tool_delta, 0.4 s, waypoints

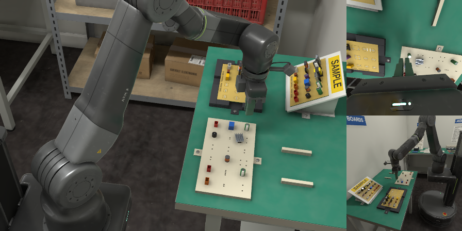R 222 896 959, 0 100 0, 7 0 -100, 5. Base. Camera 960, 1 69 72, 100 -1 0

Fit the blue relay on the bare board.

R483503501500500443518 B500500500
